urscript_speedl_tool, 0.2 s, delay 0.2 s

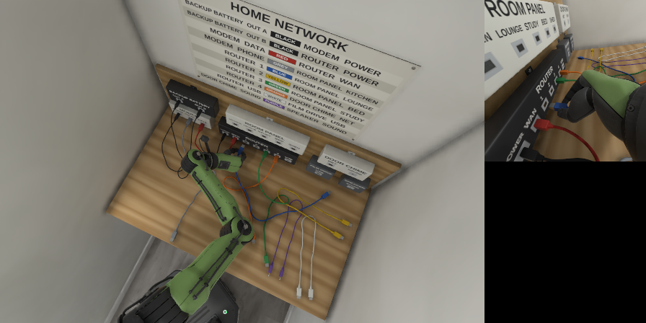R -18 1195 428, 31 73 61, 88 2 -47, 4, tips 17 34 124, 16 60 125, 6 45 62, -10 43 55. Base. Camera 2063, -1 95 31, 100 1 0

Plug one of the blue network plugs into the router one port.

speedl(in_tool([0.023, 0.012, 0.020, -0.05, -0.18, -0.20]), a=5)
rq_move(255)
set_thumb([0.000, 0.000, 0.000])
set_index([0.000, 0.000, 0.000])
set_middle([0.000, 0.000, 0.000])
set_ring([0.000, 0.000, 0.000])
set_base([0.000, 0.000, 0.00])
